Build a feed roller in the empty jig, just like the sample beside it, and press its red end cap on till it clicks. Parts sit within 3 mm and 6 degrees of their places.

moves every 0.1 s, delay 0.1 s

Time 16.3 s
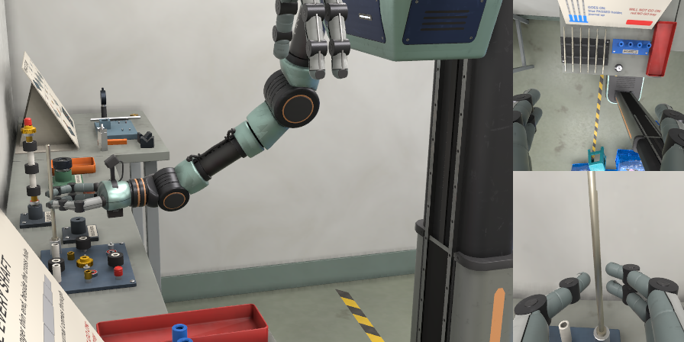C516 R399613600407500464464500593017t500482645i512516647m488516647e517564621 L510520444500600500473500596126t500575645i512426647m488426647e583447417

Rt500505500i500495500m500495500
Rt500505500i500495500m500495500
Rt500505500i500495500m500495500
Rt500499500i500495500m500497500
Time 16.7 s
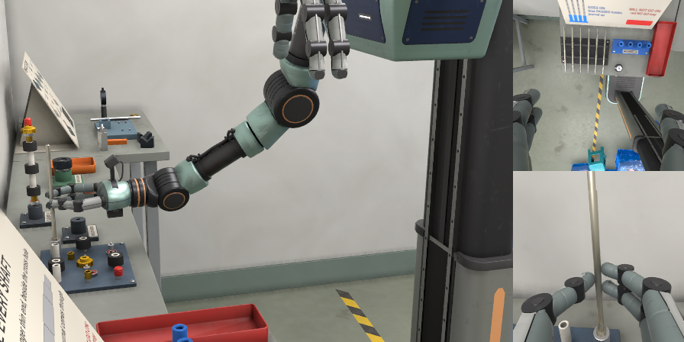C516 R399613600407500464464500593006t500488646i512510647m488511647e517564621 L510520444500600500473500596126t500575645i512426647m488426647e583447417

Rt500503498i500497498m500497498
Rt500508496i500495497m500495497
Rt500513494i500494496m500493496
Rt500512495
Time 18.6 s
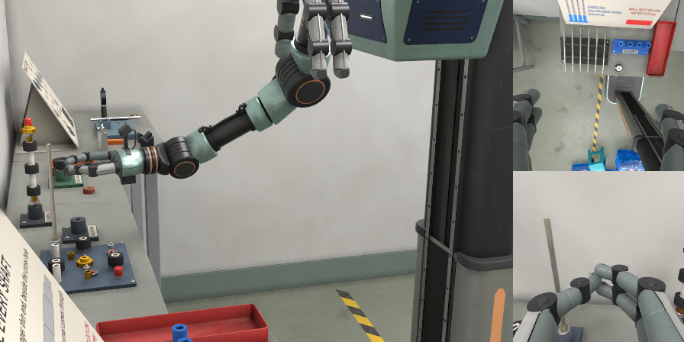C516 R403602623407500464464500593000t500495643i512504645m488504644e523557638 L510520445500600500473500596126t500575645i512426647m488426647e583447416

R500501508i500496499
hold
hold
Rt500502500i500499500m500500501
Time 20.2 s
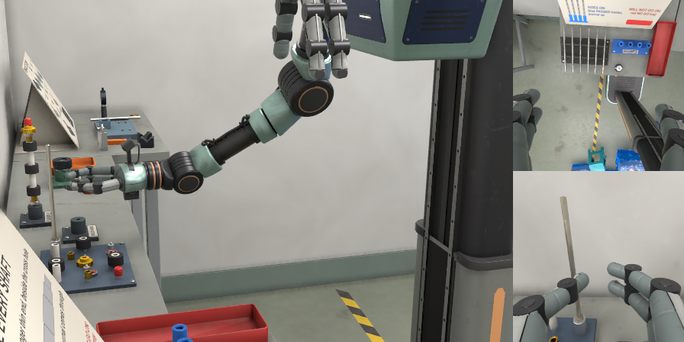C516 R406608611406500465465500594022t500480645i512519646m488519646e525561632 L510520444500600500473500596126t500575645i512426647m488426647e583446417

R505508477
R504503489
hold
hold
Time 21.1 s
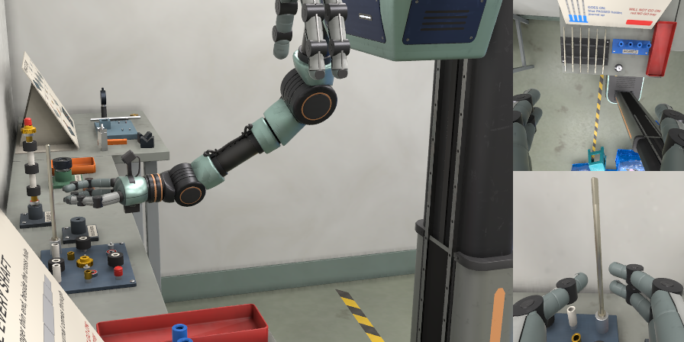C516 R407611602406500465465500594024t500479645i512520646m488520646e526564625 L510520444500600500473500596126t500575645i512426647m488426647e583447417

R480503493500499500500t500502500i500497500m500497500
R483503495t500503499i500497499
R490501497t500508497i500494498m500494498
Rt500500501i500499500m500499500
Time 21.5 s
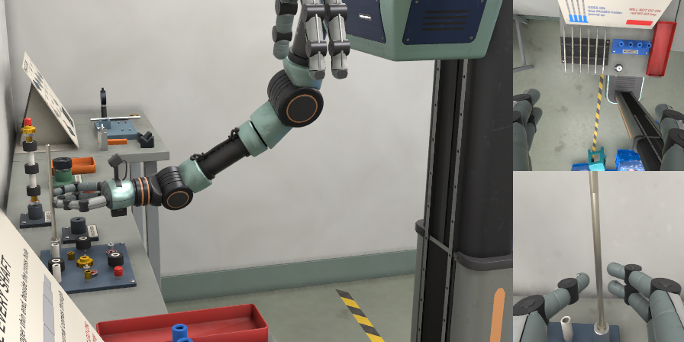C516 R400613600407500464464500593019t500481645i512517646m488518646e518564621 L510520444500600500473500596126t500575645i512426647m488426647e583446417

R502499500t500504499i500496499m500496499
Rt500497502i500502501m500502501
Rt500503500i500498500m500497500
Rt500501501i500498501m500498501
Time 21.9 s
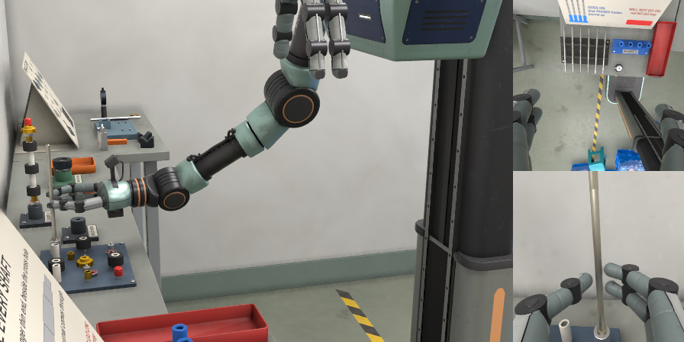C516 R400613600407500464464500593013t500485644i512514645m488515645e517564621 L510520444500600500473500596126t500575645i512426647m488426647e583447417

Rt500503501m500497501
Rt500502501i500497501m500497501
Rt500503501i500496501m500496501
Rt500504500i500496500m500495500
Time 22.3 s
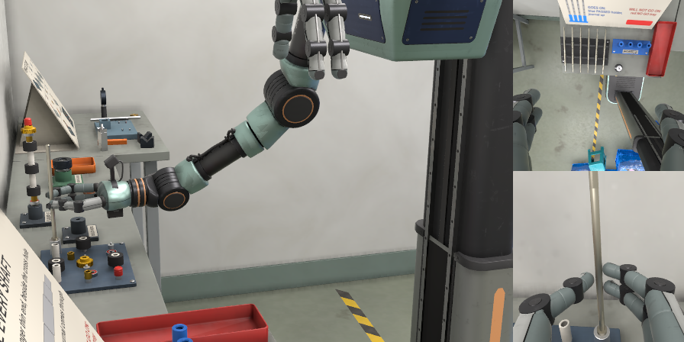C516 R399613600407500464464500593009t500487645i512513646m488513647e517564621 L510520444500600500473500596126t500575645i512426647m488426647e583447417

Rt500505500i500495500m500494500
Rt500502499i500498499m500498499
Rt500507497i500494498m500494497
Rt500513494i500490496m500490495
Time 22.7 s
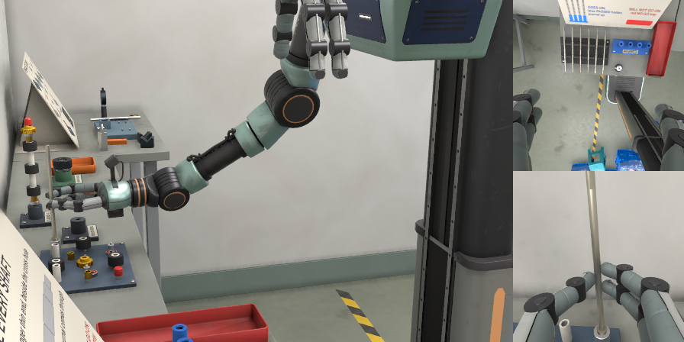C516 R399613600407500464464500593005t500488646i512510647m488510648e517564621 L510520444500600500473500596126t500575645i512426647m488426647e583447417

Rt500516492i500488495m500487494
Ri500489495
Ri500488495
hold
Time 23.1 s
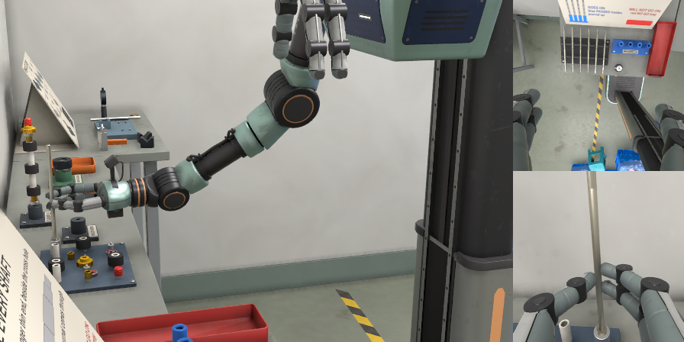C516 R399613600407500464464500593002t500490645i512509647m488509647e517564621 L510520444500600500473500596126t500575645i512426647m488426647e583447417

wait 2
R500489501
R501478502
R502470507
R504472516
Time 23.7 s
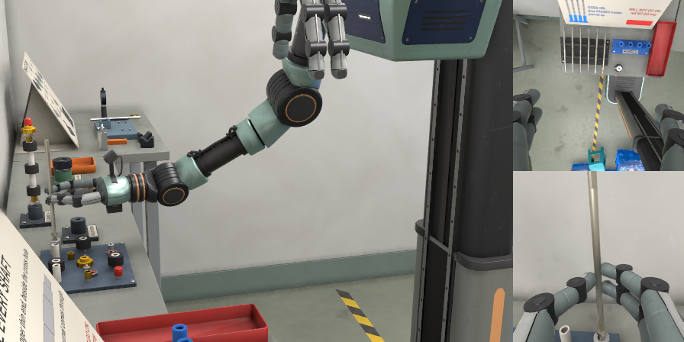C516 R399609600407500464464500593002t500490645i512509647m488509647e519564623 L510520444500600500473500596126t500575645i512426647m488426647e583447417

R506482532
R508493547
R509499553
R508500549
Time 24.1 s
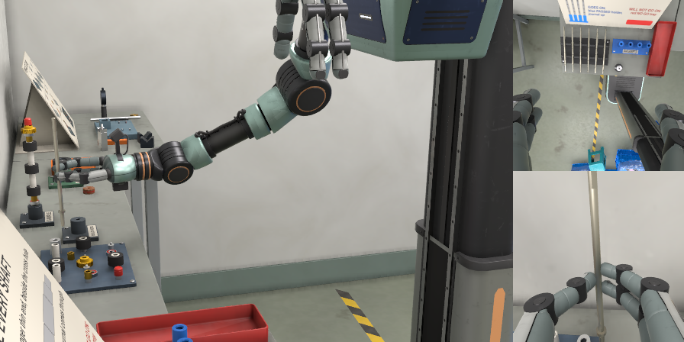C516 R401602612407501464464500593002t500490645i512509647m488509647e523559634 L510520444500600500473500596126t500575645i512426647m488426647e583447417

R507502538
R505502524
R503501512
hold
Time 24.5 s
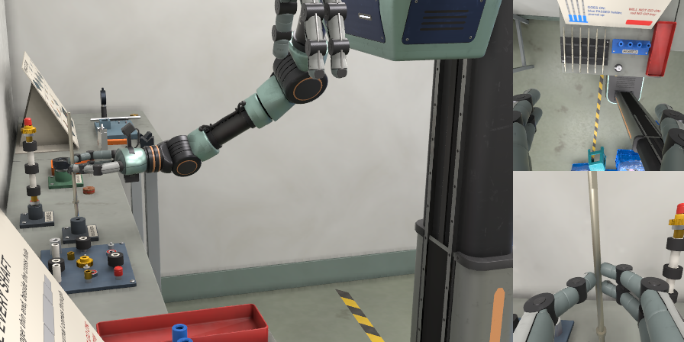C516 R404603628407500464464500593002t500490645i512509647m488509647e522555641 L510520445500600500473500596126t500575645i512426647m488426647e583447417

hold
hold
R501500500
R500502500
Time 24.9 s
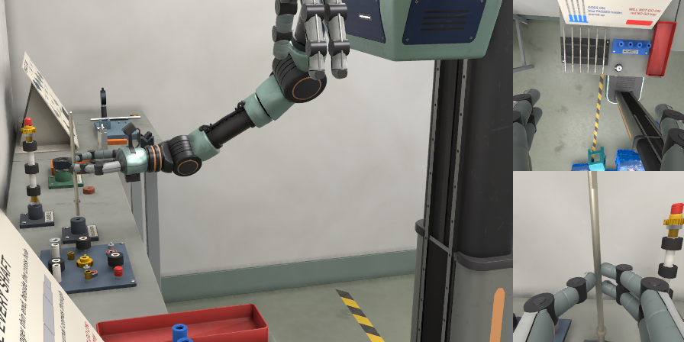C516 R404603629407500464464500593002t500490645i512509647m488509647e522555641 L510520444500600500473500596126t500575645i512426647m488426647e583447417

R499503499
R500504499
R501504500
R501505501
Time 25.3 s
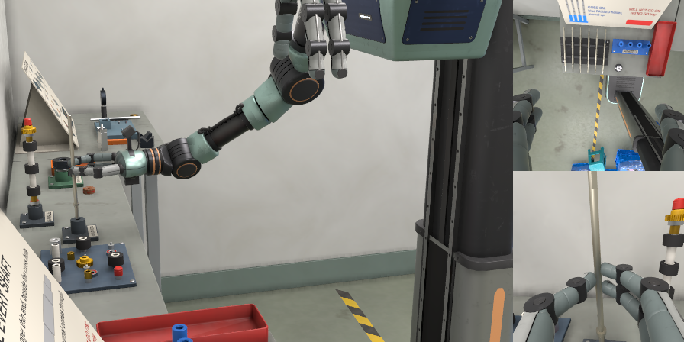C516 R404605628407500464464500593002t500490645i512509647m488509647e521556640 L510520444500600500473500596126t500575645i512426647m488426647e583447417

R501504500
hold
R501500500
hold
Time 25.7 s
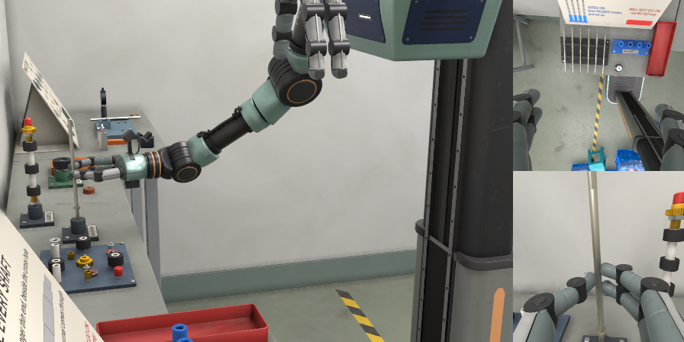C516 R404606628407500464464500593002t500490645i512509647m488509647e519557638 L510520445500600500473500596126t500575645i512426647m488426647e583447417

hold
R501504500
R502510500
R502513500
R502512500t500511496i500490496m500491497
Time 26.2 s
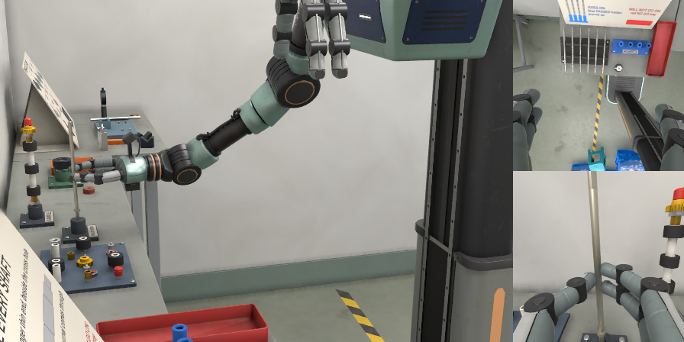C516 R404609628407500464464500593002t500490645i512509647m488509647e518557637 L510520445500600500473500596126t500575645i512426647m488426647e583447417

Rt500504499i500497499m500497499
R501502500t500499500i500501500m500501500
R501499501t500498500i500502500m500502500
Rt500497499i500503499m500503499
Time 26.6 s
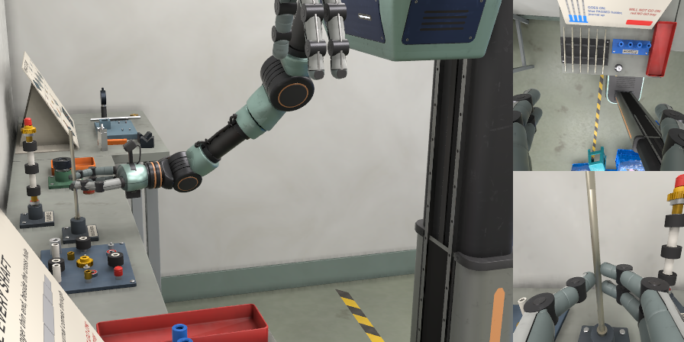C516 R404612628407500464464500593004t500488646i512510647m488510647e515558634 L510520444500600500473500596126t500575645i512426647m488426647e583447417

Rt500496499i500504499m500504499
R501499500t500493500i500507500m500507500
Rt500495500
hold
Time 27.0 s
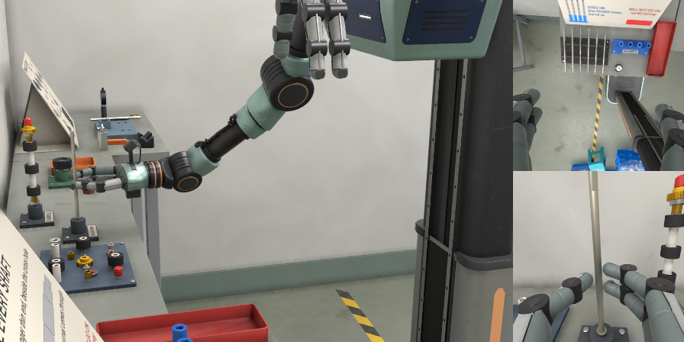C516 R404612629407500464464500593013t500484645i512514646m488514646e515558634 L510520444500600500473500596126t500575645i512426647m488426647e583447417

hold
hold
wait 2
R507497503
R514496506
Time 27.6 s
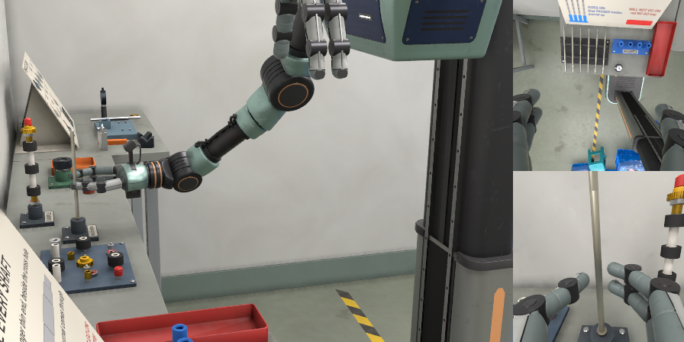C516 R404612629407500464464500593020t500481645i512518647m488518647e515558634 L510520444500600500473500596126t500575645i512426647m488426647e583447417

R522495508
R525494509
R522495509
R517497507
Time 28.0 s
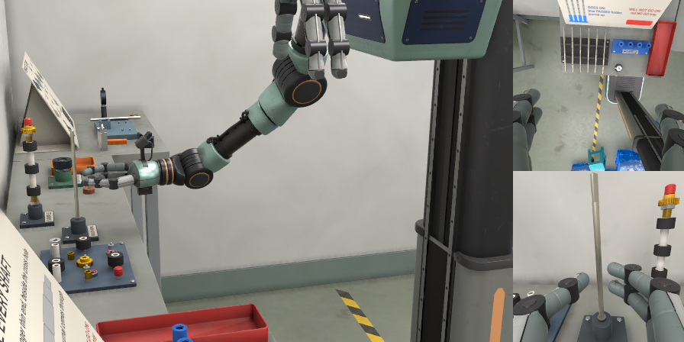C516 R411611631407501464464500593020t500481645i512518647m488518647e523556639 L510520444500600500473500596126t500575645i512426647m488426647e583447417

R508498503
R503499501
hold
hold
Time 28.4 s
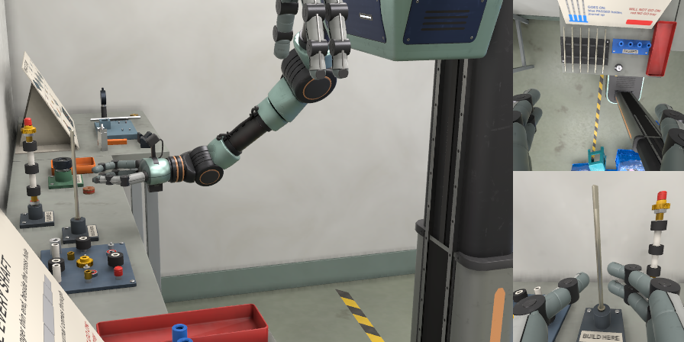C516 R416610633407500464464500593020t500481645i512518647m488518647e527555642 L510520444500600500473500596126t500575645i512426647m488426647e583446417

hold
Rt500492503i500508502m500508502
Rt500476506i500525505m500525505
Rt500459504i500539503m500539503
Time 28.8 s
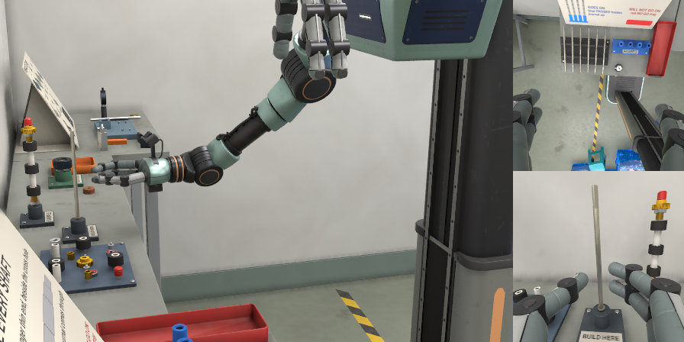C516 R416610633407500464464500593028t500477647i512522648m488522648e527555642 L510520444500600500473500596126t500575645i512426647m488426647e583446417

Rt500456499i500547498m500547498
Rt500468496i500534495m500534495
Rt500481495i500520495m500520495
Rt500490496
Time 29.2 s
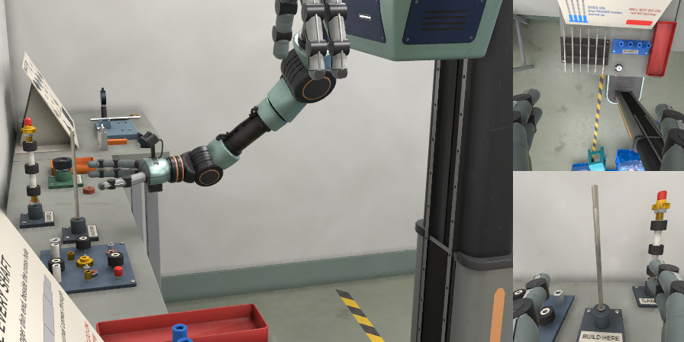C516 R416610633407500464464500593121t500431648i512569648m488569648e527555642 L510520444500600500473500596126t500575645i512426647m488426647e583446417

Rm500503499
R502500500501500500500t500503499i500496500m500497500
R502500498506500500500t500512500i500488500m500488500
R503501495514500499500t500513500i500488500
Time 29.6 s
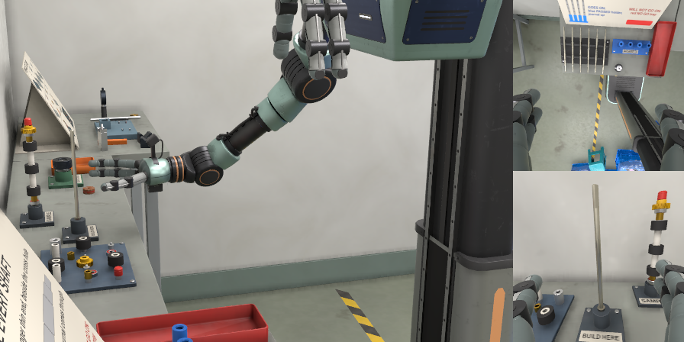C516 R416610633407501464464499593126t500427646i512571647m488572647e527555642 L510520444500600500473500596126t500575645i512426647m488426647e583446417

R504502491523500498500t500511499i500489499m500490499
R505503488530499496500t500507500i500489500m500490500
R506503487533498496500t500505500i500489500m500489500
R506503486534497495500t500505500i500488500m500488500
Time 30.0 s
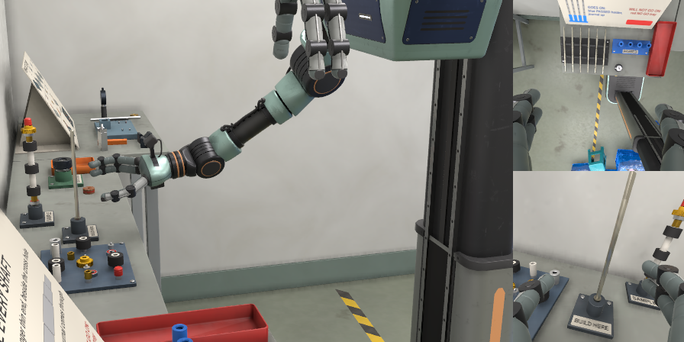C516 R417612629407517466463469587098t500441646i512556647m488557647e532553645 L510520444500600500473500596126t500575645i512426647m488426647e583446417

R506504485534496495500t500506500i500489498m500489500
R505504485533495494500t500507500i500488493m500489495
R505505486533494493500t500508500i500487487m500488490
R505504486532493491500t500509499i500488486m500487485
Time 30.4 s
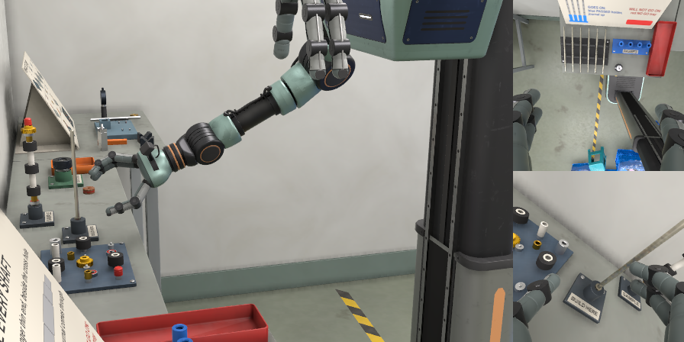C516 R419615623412539475454436561076t500448646i512540643m488542645e537550649 L510520444500600500473500596126t500575645i512426647m488426647e583446417

R506504485532491490500t500509495i500490490m500489488
R506504484531489489500t500509492i500490496m500490493
R505505483529487487500t500510489i500490499m500490498
R505505483528486485500t500512488i500495500m500494499
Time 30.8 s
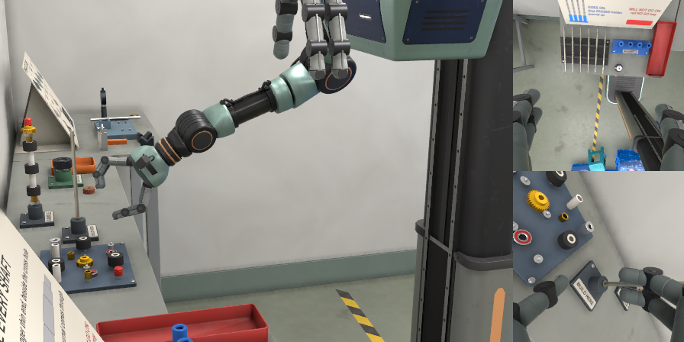C516 R421617617422561486438425522050t500460640i512527631m488528631e537551647 L510520444500600500473500596126t500575645i512426647m488426647e583446417

R505506483526484483500t500510492i500495500m500495500
R504506483524482481500t500508496m500496500
R504506485520481479500t500506499
R504505485518480478500t500505500
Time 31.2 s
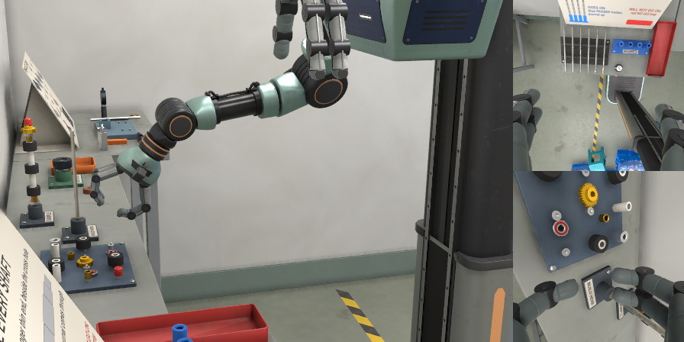C516 R423620610442581495421442481032t500472630i512521631m488521631e532557639 L510520444500600500473500596126t500575645i512426647m488426647e583446417

R504505486515479477500t500504499
R503506486511479476500t500505499i500498499m500498499
R504509486507481478500t500503500i500500499m500500499
R504511484505484481500t500501499i500498499m500498499
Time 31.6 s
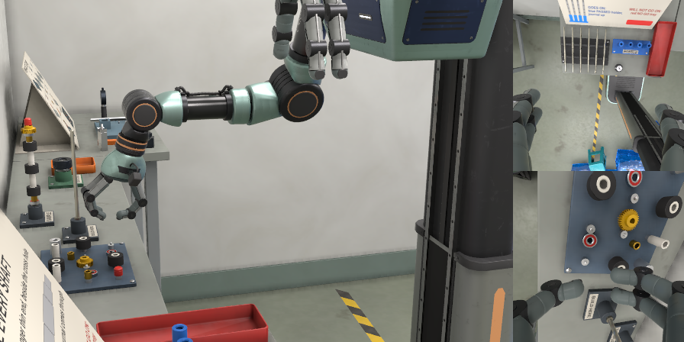C516 R424624604472596499418475448025t500478629i512520631m488520630e519562627 L510520444500600500473500596126t500575645i512426647m488426647e583446417

R506514484503490488500t500501500i500501500m500501500
R506515485
R505511493
hold
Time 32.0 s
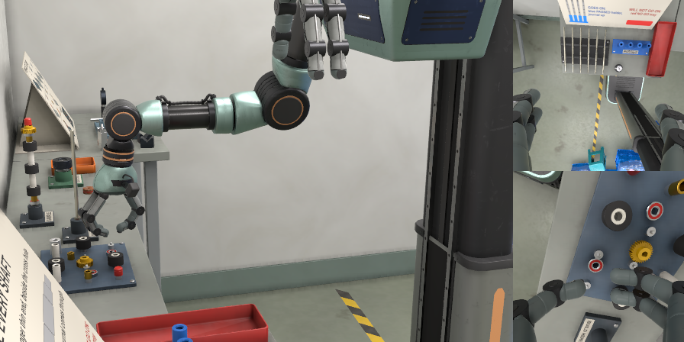C516 R426630597486599499423489438024t500479629i512520630m488520630e512564616 L510520444500600500473500596126t500575645i512426647m488426647e583447417

hold
hold
hold
R500499500
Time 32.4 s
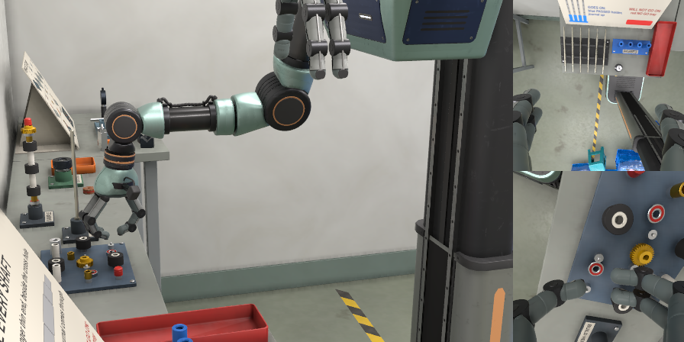C516 R427630597486599499422489438024t500479629i512520630m488520630e512565615 L510520444500600500473500596126t500575645i512426647m488426647e583447417

R501500500500500499500
R501504500500500496500
R500510501500501493500
R498513501500501491500
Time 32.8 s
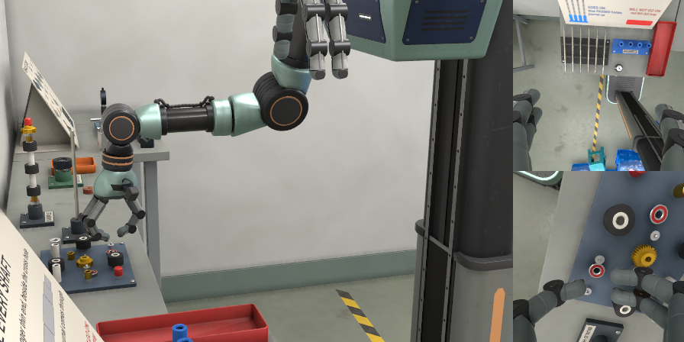C516 R427632597490599500422491438024t500479629i512520630m488520630e511564615 L510520444500600500473500596126t500575645i512426647m488426647e583447417

R499515501500500491500
R500514500500500494500
R501513500
R502507501
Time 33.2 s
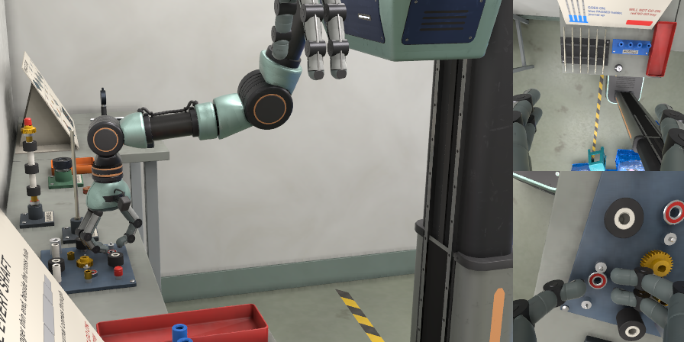C516 R426638597500600499421500439024t500479629i512520630m488520630e503563611 L509520444500600500473500596126t500575645i512426647m488426647e583447417

hold
R501499501500500500500
Rt500504500i500496500m500496500
Rt500505500
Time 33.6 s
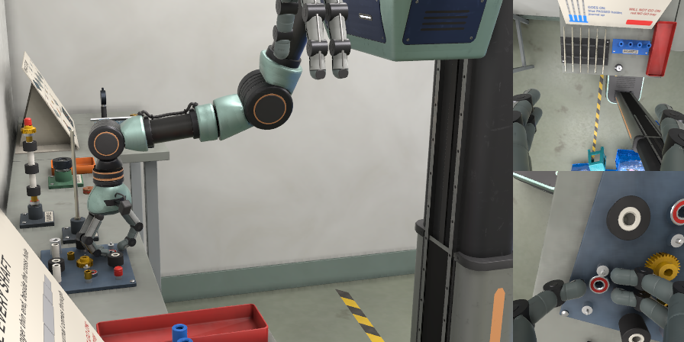C516 R426639598500600500421500439024t500479629i512520630m488520630e503563610 L510520444500600500473500596126t500575645i512426647m488426647e583447416

Ri500495500m500496500
Rt500503500i500495500m500496500
Rt500502500i500496500m500496500
Rt500503500i500500501m500496500
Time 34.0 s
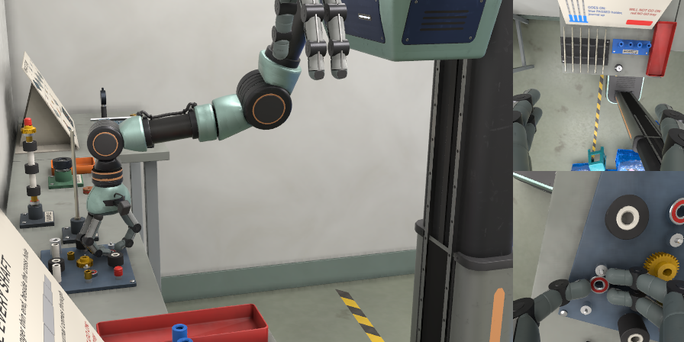C516 R426639597500600500421500439014t500484629i512515630m488515630e503563610 L510520444500600500473500596126t500575645i512426647m488426647e583447417

Rt500499500i500499500m500499500
Rt500501498i500498498m500498498
Ri500497498m500498498
Rt500503499i500496499m500497499
Rt500503499
